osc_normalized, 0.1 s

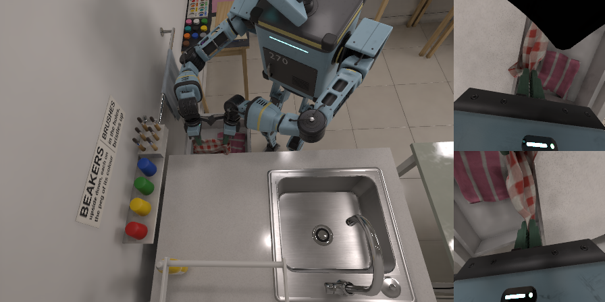R 560 -172 951, 20 19 -96, 76 59 28, 4. L 488 -75 952, 39 -8 -92, -76 -59 -27, 4. Base. Camera 864 366 1975, -29 -35 -89, -60 79 -11

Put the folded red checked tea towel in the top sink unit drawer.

[-0.014, -0.011, -0.031, 0.000, 0.000, 0.000, 0.93, -0.014, -0.010, -0.033, 0.000, 0.000, 0.000, 0.93, 0.000, 0.000, 0.000]
